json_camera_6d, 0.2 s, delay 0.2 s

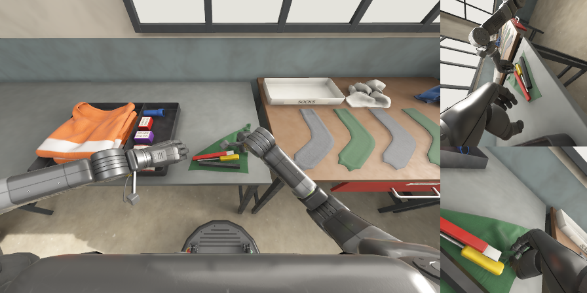R 92 17 654, 0 58 81, -9 -81 58, 0, tips 14 47 119, 21 59 125, 4 59 124, -12 57 122, -28 59 109. L -167 37 561, 0 -1 100, -98 21 0, 35, tips 15 -22 124, 21 -72 125, 4 -72 125, -12 -72 122, -28 -74 109. Base. Head 0 52. Camera 561, 0 -58 -82
{"right": {"position": [0.092, 0.017, 0.654], "rotation": [-0.996, 0.072, -0.049, -0.087, -0.812, 0.578], "gripper": 0.000, "thumb": [0.014, 0.047, 0.119], "index": [0.021, 0.059, 0.125], "middle": [0.004, 0.059, 0.124], "ring": [-0.012, 0.057, 0.122], "little": [-0.028, 0.059, 0.109]}, "left": {"position": [-0.167, 0.037, 0.561], "rotation": [0.208, 0.978, 0.012, -0.978, 0.208, 0.000], "gripper": 0.035, "thumb": [0.015, -0.022, 0.124], "index": [0.021, -0.072, 0.125], "middle": [0.004, -0.072, 0.125], "ring": [-0.012, -0.072, 0.122], "little": [-0.028, -0.074, 0.109]}, "base": [0.000, 0.000, 0.000], "head": [0.002, 0.908]}

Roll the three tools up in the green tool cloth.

{"right": {"position": [0.091, 0.016, 0.655], "rotation": [-0.996, 0.072, -0.049, -0.086, -0.812, 0.577], "gripper": 0.003, "thumb": [0.015, 0.039, 0.123], "index": [0.021, 0.055, 0.124], "middle": [0.004, 0.058, 0.125], "ring": [-0.012, 0.053, 0.122], "little": [-0.027, 0.055, 0.109]}, "left": {"position": [-0.167, 0.037, 0.561], "rotation": [0.209, 0.978, 0.011, -0.978, 0.209, 0.000], "gripper": 0.035, "thumb": [0.015, -0.022, 0.124], "index": [0.021, -0.072, 0.125], "middle": [0.004, -0.072, 0.125], "ring": [-0.013, -0.071, 0.122], "little": [-0.028, -0.074, 0.109]}, "base": [0.000, 0.000, 0.000], "head": [0.001, 0.908]}
